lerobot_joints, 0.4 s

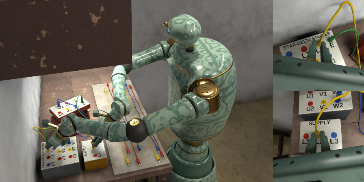R joints 90 -8 -101 78 65 -81 106, 545 153 103, 62 19 -76, 29 -96 0, 12. L joints 87 21 -87 53 86 -49 26, 754 150 114, 60 -25 -76, -39 -92 -1, 12. Torso joints 297. Base. Camera 474 1096 1020, -11 -82 -56, -99 13 0
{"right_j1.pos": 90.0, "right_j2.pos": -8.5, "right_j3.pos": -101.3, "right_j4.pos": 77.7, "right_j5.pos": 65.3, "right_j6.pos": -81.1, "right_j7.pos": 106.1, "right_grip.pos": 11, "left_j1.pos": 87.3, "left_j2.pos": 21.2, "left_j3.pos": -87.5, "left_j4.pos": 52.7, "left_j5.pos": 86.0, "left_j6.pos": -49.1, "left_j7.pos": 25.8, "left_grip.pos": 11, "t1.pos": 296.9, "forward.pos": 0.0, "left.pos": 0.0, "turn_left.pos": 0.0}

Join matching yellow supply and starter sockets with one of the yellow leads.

{"right_j1.pos": 89.0, "right_j2.pos": -8.5, "right_j3.pos": -101.9, "right_j4.pos": 77.3, "right_j5.pos": 64.1, "right_j6.pos": -80.3, "right_j7.pos": 106.2, "right_grip.pos": 0, "left_j1.pos": 86.3, "left_j2.pos": 20.5, "left_j3.pos": -87.3, "left_j4.pos": 51.3, "left_j5.pos": 85.7, "left_j6.pos": -48.1, "left_j7.pos": 24.5, "left_grip.pos": 0, "t1.pos": 296.9, "forward.pos": -0.1, "left.pos": 0.0, "turn_left.pos": 0.0}
